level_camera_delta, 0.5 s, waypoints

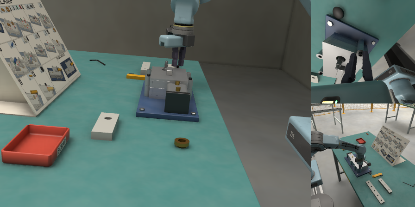R 97 226 1132, 0 100 0, 81 0 59, 16. Base. Camera 317, 3 31 95, 100 -8 0

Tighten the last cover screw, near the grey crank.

R499500495500592500484 B500500500
